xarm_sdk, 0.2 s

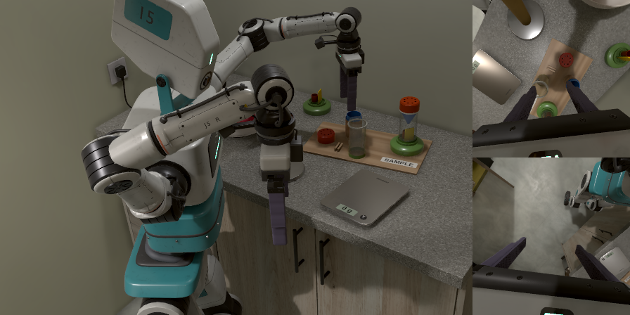R 324 -392 383, 0 0 -100, 0 100 0, 128. L 498 405 185, 0 0 -100, -18 98 0, 77. Base. Camera 386 -1257 1076, -13 83 -54, 99 9 -10
right.set_servo_cartesian([324.1, -392.4, 383.0, -179.9, 0.0, 180.0])
right.set_gripper_position(850)
left.set_servo_cartesian([497.8, 405.4, 185.1, 179.8, -0.1, -169.4])
left.set_gripper_position(512)
base.move(0.0, 0.0, 0.0)

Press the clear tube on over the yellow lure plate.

right.set_servo_cartesian([323.9, -392.1, 383.1, -180.0, 0.0, 180.0])
left.set_servo_cartesian([519.0, 376.0, 180.1, 179.8, -0.1, -165.4])
